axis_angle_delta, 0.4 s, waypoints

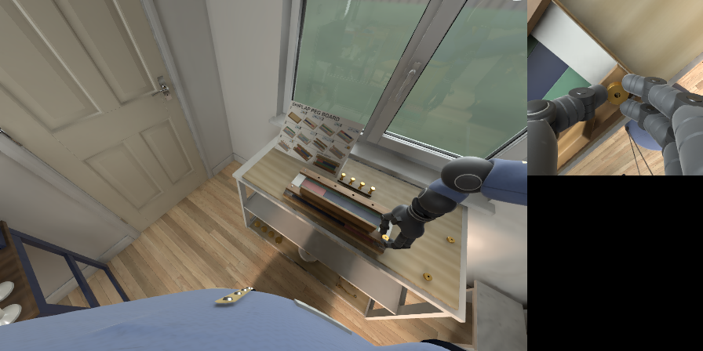R 498 -395 831, 0 1 -100, -96 -27 0, 14, tips 0 -20 176, 15 17 178, -15 17 178. Base. Camera 130 10 1515, 63 15 -76, 23 -97 -1

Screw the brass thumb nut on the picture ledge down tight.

position: 0.0 -0.4 0.0; rotation: 0.01 0.00 -1.00 45.1; gripper: 0.0; thumb: 0.0 1.1 -0.4; index: 0.0 -0.9 -0.3; middle: 0.0 -0.8 -0.3
base: 0.0 0.0 0.0
